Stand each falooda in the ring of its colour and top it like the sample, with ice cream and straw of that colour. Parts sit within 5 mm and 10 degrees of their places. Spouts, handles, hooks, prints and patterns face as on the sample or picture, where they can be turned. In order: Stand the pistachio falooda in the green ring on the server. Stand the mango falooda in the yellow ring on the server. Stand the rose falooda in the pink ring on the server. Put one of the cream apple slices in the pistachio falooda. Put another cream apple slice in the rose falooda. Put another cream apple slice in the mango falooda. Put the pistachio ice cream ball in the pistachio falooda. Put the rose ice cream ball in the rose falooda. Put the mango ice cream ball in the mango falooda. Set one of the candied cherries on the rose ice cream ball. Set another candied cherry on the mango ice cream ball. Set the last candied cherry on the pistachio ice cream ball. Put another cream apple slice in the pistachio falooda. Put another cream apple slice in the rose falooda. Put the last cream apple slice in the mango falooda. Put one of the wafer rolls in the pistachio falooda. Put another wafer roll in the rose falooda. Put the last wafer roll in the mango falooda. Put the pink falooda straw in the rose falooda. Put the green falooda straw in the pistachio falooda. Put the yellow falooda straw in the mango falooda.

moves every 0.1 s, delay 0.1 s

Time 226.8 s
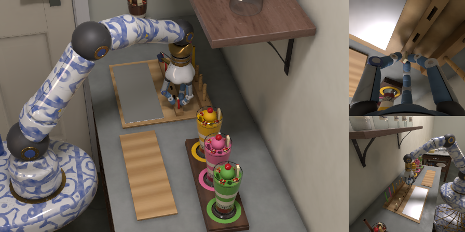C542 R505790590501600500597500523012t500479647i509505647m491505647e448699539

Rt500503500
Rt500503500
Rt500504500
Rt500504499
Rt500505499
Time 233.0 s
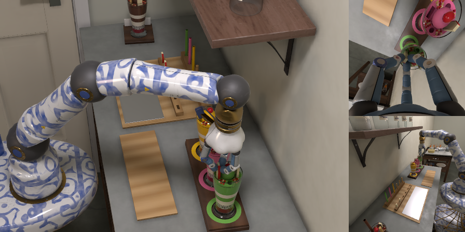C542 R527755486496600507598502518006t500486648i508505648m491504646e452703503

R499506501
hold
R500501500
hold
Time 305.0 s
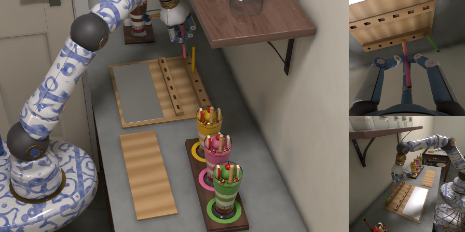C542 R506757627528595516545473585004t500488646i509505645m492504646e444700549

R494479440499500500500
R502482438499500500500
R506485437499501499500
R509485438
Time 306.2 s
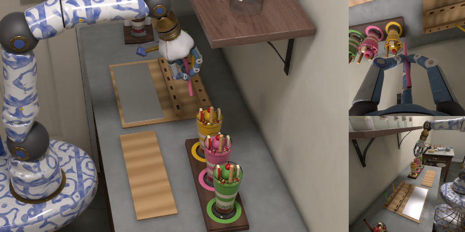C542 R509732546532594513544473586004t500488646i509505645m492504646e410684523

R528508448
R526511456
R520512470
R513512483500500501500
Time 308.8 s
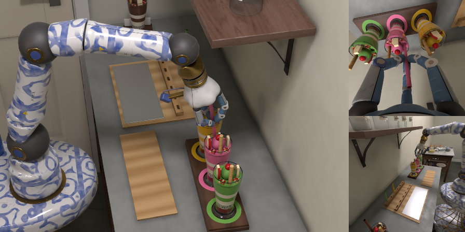C542 R524746519533594510545475586004t500488646i509505645m492504646e422686517

R504508501499500504500
R505511501499500505500
R505511501499500506500
R504509501499500506500
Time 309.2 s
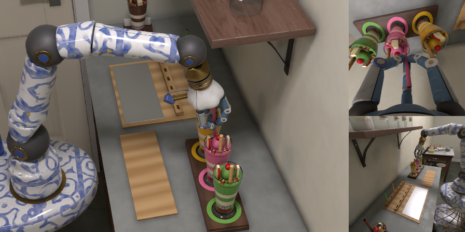C542 R525749519528596509546479586004t500488646i509505645m492504646e426687516

R504507501498500505500
R502504500499500503500
hold
hold
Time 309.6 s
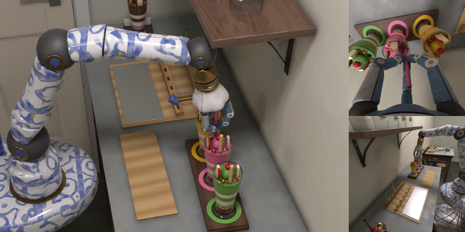C542 R527753519520598507547484587004t500488646i509505645m492504646e432690515

hold
R500500500t500503499i496498499m504497498
R500501500t500501499i499499499m501499499
Rt500499500i501500500m499500500
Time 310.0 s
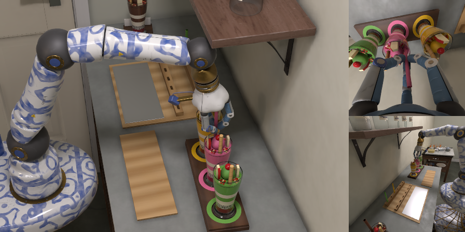C542 R527753519521598507547483587005t500488646i509505646m492504646e432690515

Rt500499500i501501500m499501500
Rt500498500i502501500m498501500
Rt500498500i502502500m498502500
Rt500496500i504502500m496502500
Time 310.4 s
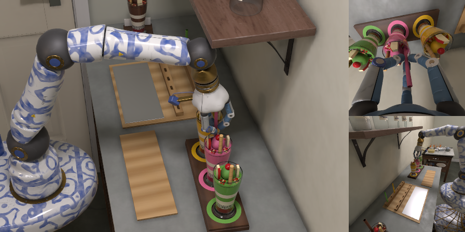C542 R527753519521598507547483587008t500486646i510506646m491505646e432690515

Ri504502500m495503500
Ri503502500m495503500
Rt500499500i502502501m496502501
Rt500498500i503502501m497502501
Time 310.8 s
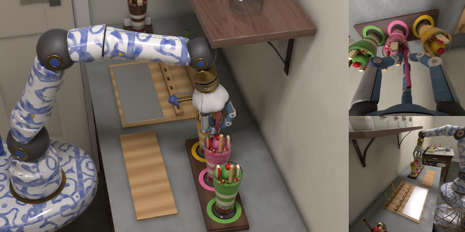C542 R527753519521598507547483587017t500483646i514508646m486508646e432690515

R499496501501500497500t500496501i504503501m496503501
R498492502501500494500t500496500
R493492509501500494500
R490493517t500499500
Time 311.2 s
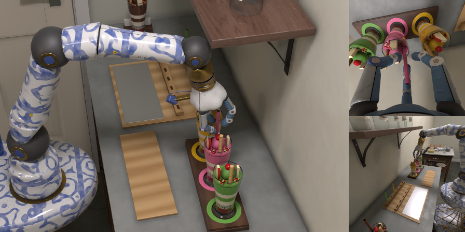C542 R526751520526596508546480586026t500479647i518511647m482511647e429688516

R489494520501500498500i501500500
R489493519501500498500
R486488525500499498500
R484484535500499498500
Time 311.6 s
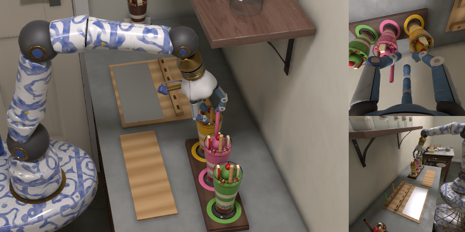C542 R521747529530595510545477586027t500478647i519511647m481511647e422686519

R483484546501498499500
R483488554501496500500
R487499559501495500500
R491510561501494500500
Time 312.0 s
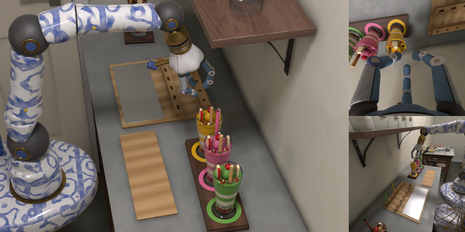C542 R514742550531594511541476588027t500478647i519511647m481511647e416685523

R493517560501493500500
R493521559501493500500
R490520558501494500500
R487518559501494500500
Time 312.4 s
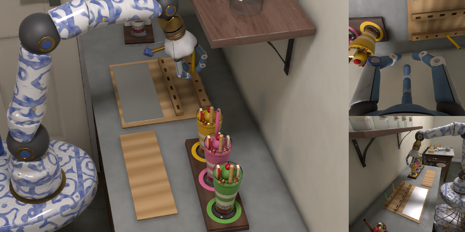C542 R512748574530594514534475591028t500478647i519511647m481511647e421686526

R483514559501494501500
R482512558501493501500e519508513
R483514558501493500500
R486516558502494500500
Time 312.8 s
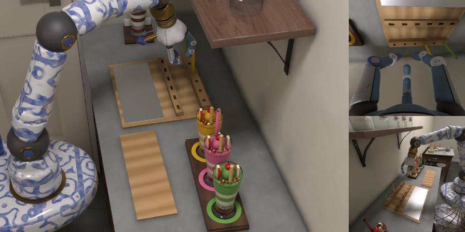C542 R504756603527594518524475594028t500478647i519511647m481511647e429689532

R492521558502494501500
R501527555501494501500
R510534552501494501500
R515536547501495501500
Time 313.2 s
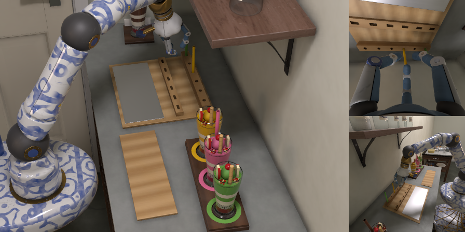C542 R502767629524595521516475595028t500478647i519511647m481511647e441697545

R517534539
R517529531501499501500
R513520523501499501500
R509511515500499501500
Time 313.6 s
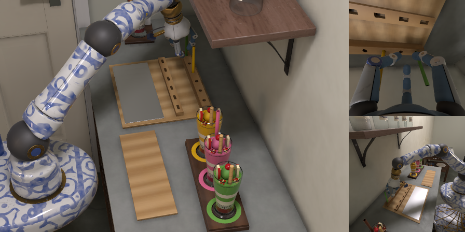C542 R507779644521595522513475596028t500478647i519511647m481511647e452713560

R504504508500500501500
R502501504
hold
hold
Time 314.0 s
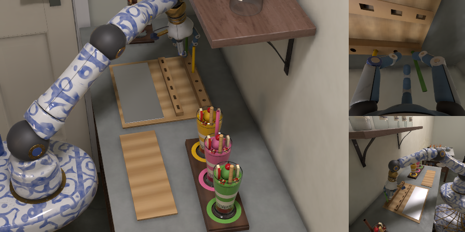C542 R510783649520596522513475596028t500478647i519511647m481511647e454719565

hold
hold
R502500507t500502500i498499500m502499500
R503500514t500505500i495497500m505497500
R503501516501500500500t500505500
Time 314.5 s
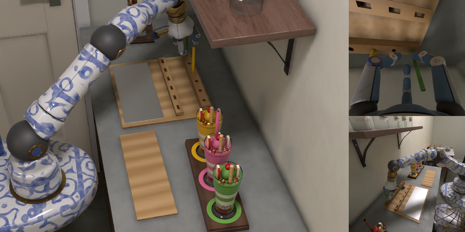C542 R510783650520596522513475596026t500479647i518510647m482511647e454720567

R502500513t500503500i497499500m502498500
R501500507t500504498i495497497m505497497
R500500503t500502500i498499500m502499500
Rt500503499i496498498m504498498
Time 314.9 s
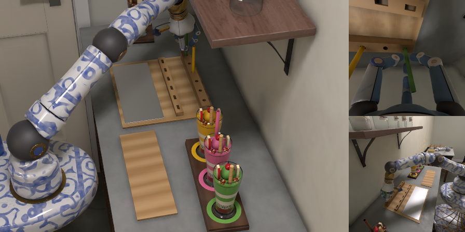C542 R511783655520595523513474596014t500484646i513508646m487507646e455726572

Rt500504499i494497498m506497498
R500500500t500501501i499499501m501499501
Rt500503501i499499502m502499502
R500501500t500499500i501500500m499500500
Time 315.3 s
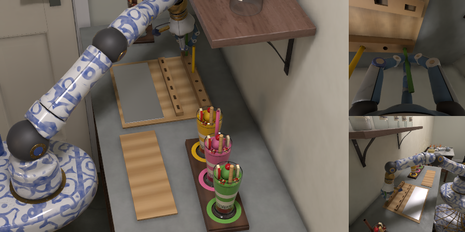C542 R511783655520595523513474596008t500487646i510506646m490506646e455726572

Rt500505498i494496497m506496497
Rt500506497i493496496m507496496
hold
hold
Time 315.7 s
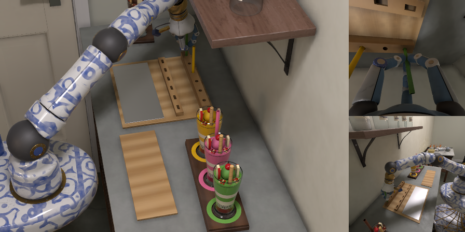C542 R511783655520595523513474596005t500489646i509505645m491505646e455726572

R500491500
R500482500
R500478499
R499479498
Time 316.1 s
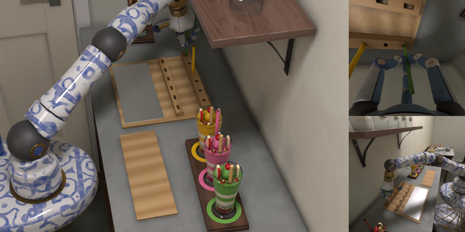C542 R511779655520595523513474596004t500489646i509505645m491505646e454726573

R498481489
R496483477500501499500
R494479462500502499500
R492476451500504500500
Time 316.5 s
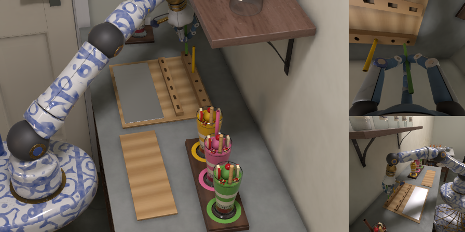C542 R510770648521595523514474596004t500489646i509505645m491505646e453719568

R492474444500507501500
R491474442500509501500
R492475441500511501500
R493476441500513501500
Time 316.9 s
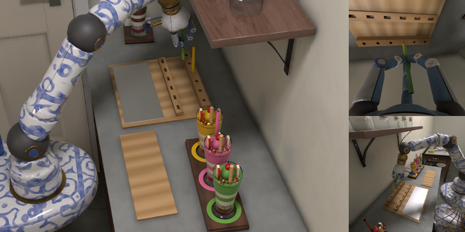C542 R506759624524595522524473593004t500489646i509505645m491505646e444700547

R495478440499514501500
R497479439499514501500
R498481439500514501500
R500483438500515500500
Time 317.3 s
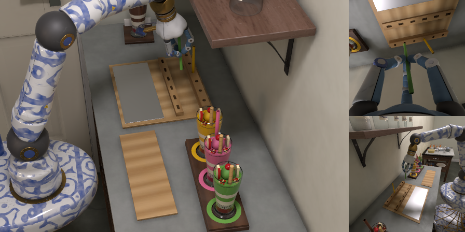C542 R504750597527595517543472586004t500489646i509505645m491505646e429689533

R502485437500515500500
R503486438500514501500
R504485438500514501500
R504484438500514500500
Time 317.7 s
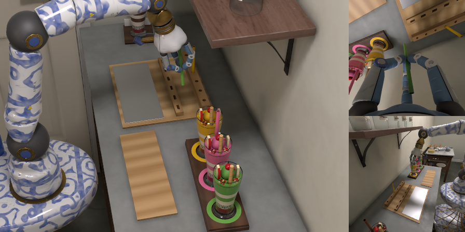C542 R505744573530594513558471576004t500489646i509505645m491505646e414685526

R504483438500514500500
R505483438500515500500
R509485438499515500500
R513488438499514500500
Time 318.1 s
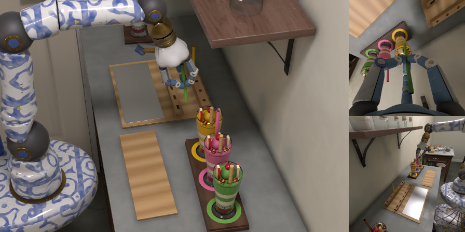C542 R506736542533594506575470559004t500489646i509505645m491505646e406684524

R518493439500514500500
R523497440500513499500
R527503443500511499500
R530507446500509499500
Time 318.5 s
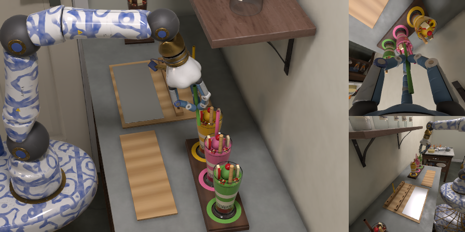C542 R515734515534594500585470543004t500489646i509505645m491505646e411684521

R531509451499506499500
R528510459499503499500
R520511472
R512511484499501500500e512505490
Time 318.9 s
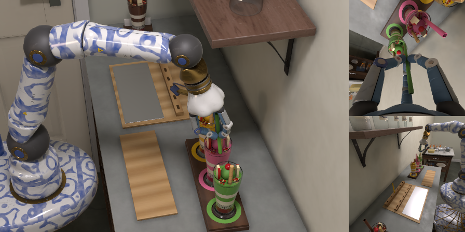C542 R527738495533594498588470536004t500489646i509505645m491505646e425687515

R505513493
R501517498
R500513502
R500506501
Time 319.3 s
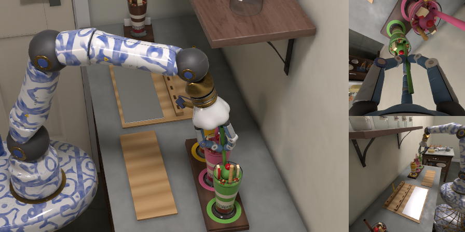C542 R529744492533594497588470536004t500489646i509505645m491505646e429689513

R500502500
hold
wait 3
R500501500m506498497
R501503500
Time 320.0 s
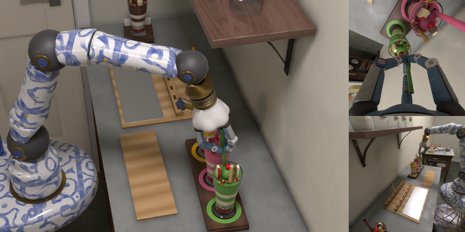C542 R529745492533594497588470536004t500489646i509505645m491505646e428688513

R501504500
R500504500
R500504500
R500504500
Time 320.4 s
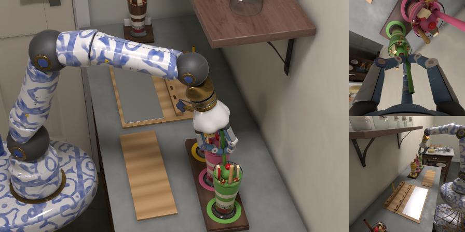C542 R529747492533594497588470536004t500490646i509505645m492505645e429688513

hold
R500501500
hold
hold
hold
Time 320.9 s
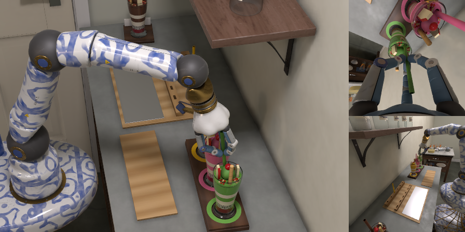C542 R529748492533594497588470536004t500490646i509505645m492505645e429689513

R501503501500500502500
R503506501499500504500
R505509501499500505500
R505510501499500506500
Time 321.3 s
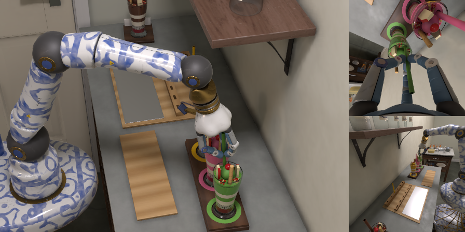C542 R530749493530595496589473536004t500490646i509505645m492505645e431689512

R504510501499500506500
R503508501499500505500
R501504500
hold
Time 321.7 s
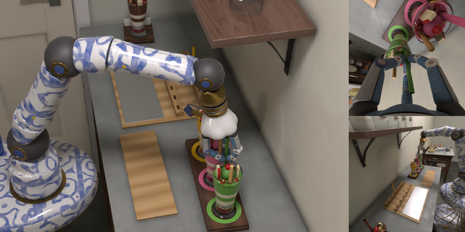C542 R531754493522597495591481537004t500490646i509505645m492505645e437692511

hold
hold
R500501500t500503499i496498498m504498498
Rt500501499i498499499m501499499
Rt500499500i501500500m499500500
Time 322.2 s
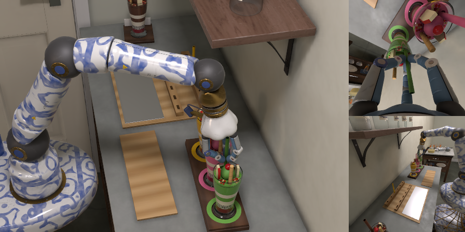C542 R531754493522597495591481536004t500489646i509505645m492505645e437692511

Rt500499500i501501500m499501500
R500500500t500498500i502501500m499501500
Rt500498500i502501500m498502500
Rt500496500i504502500m496502500
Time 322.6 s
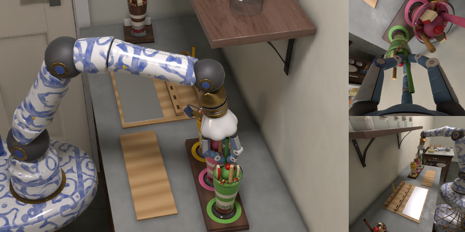C542 R531754493522597495591481536008t500488646i510506646m490506646e437692511

Rt500499500i501501500m498501500
R499494500500500498500t500493501i506504501m493504501
R498487499501500496500i506503501
R490486496501500496500t500494501m494503501
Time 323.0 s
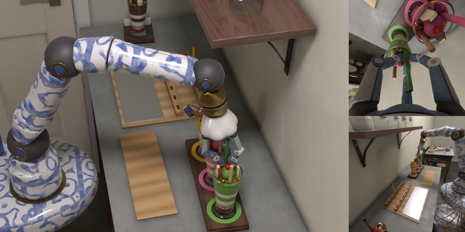C542 R531754493523597495591480537015t500484646i513508646m487508646e436692511

R481489493501500497500t500497500i503502500
R476493497
R475498505500500499500
R476502522
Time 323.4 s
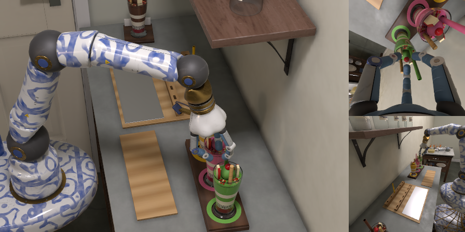C542 R524749491528596496590476536027t500478647i518511646m481511647e427688513

R474504539500499500500
R474506551500497500500
R476507556500496501500
R479507559500496501500
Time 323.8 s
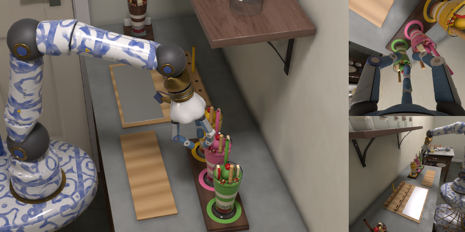C542 R513750507529595496589474538027t500478647i519511646m481511647e414684519

R482507560500495500500
R484508560500494500500
R488510560500494501500
R493512561501495501500
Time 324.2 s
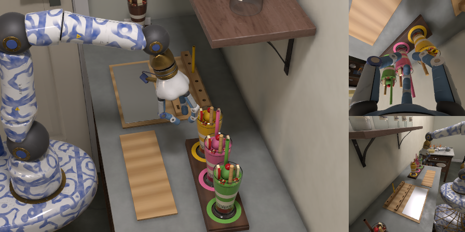C542 R506753530530595497586474544027t500478647i519511646m481511647e406684523

R498514561501495500500
R501516561501495500500
R503518560500494500500
R504520559500494499500
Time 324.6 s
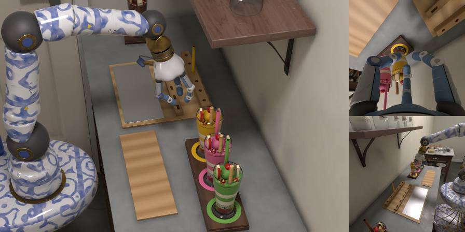C542 R504760560530596500582475551027t500478647i519511646m481511647e413684525

R504522559501495499500
R504522559501495499500
R504521559501494500500
R503520559501495500500
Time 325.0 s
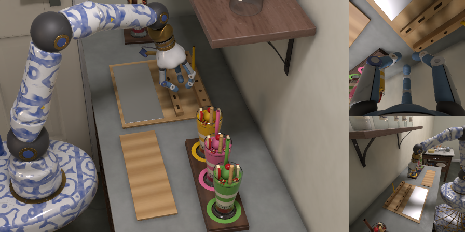C542 R505768583530595501578475557027t500478647i519511646m481511647e428689532

R503520559501496499500
R504519557501496499500
R506517554
R509513543e522526529
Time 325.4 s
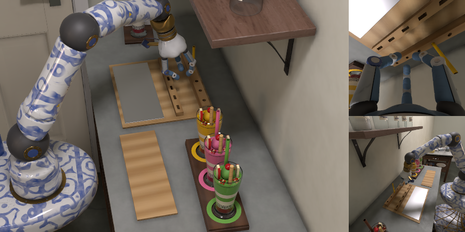C542 R506778612530595504574474563028t500478647i519511646m481511647e442698546

R512508529
R510504514
R505502505
hold
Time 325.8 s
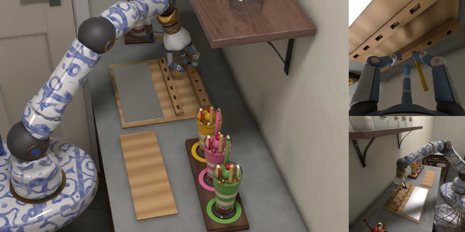C542 R510782626530595504573474563028t500478647i519511646m481511647e449707556

R501499500500499500500
hold
hold
R507501504t500502500i499499500m502499500
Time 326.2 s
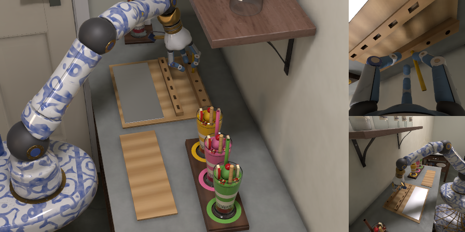C542 R511782627530595505573474563028t500478647i519511646m481511647e449708556

R513501509t500505500i496497500m505497500
R513501510t500505500
R510500508t500505500i496498500m504498500
R506500505t500502499i498499499m503498498
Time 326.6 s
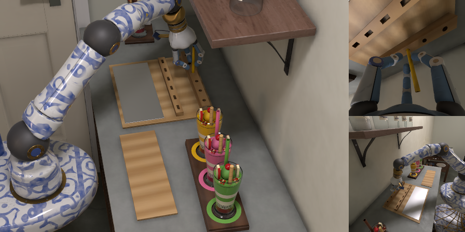C542 R515783630530595504573474564020t500482647i516509647m484509647e452712559

Rt500505498i494497497m507496497
Rt500501500i499499500m502499500
Rt500503499i496498499m504498499
Rt500499502i502501502m499501502
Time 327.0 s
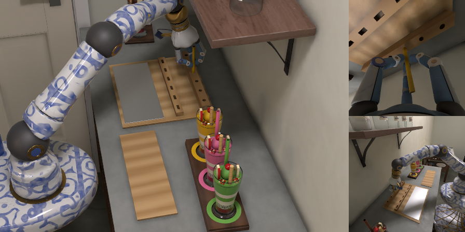C542 R516783631530595504573474563011t500486645i512507645m489506645e453714560

Rt500503501i498499501m503498501
R500501500t500503501i498499501
Rt500505500i496498500m504497500
Ri498499500m505497500
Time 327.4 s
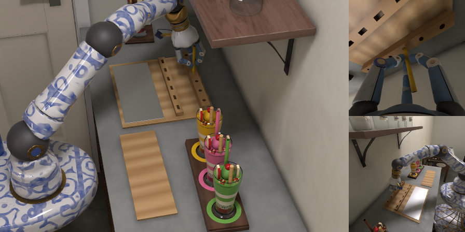C542 R516783631530595505573474563008t500488647i512507647m491505647e453714560

Rt500503498i496497498m505498497
Rt500505497i493495496m508496495
R500499500t500504497i494496496m506497495
R500491499t500503498i495497497m504498497
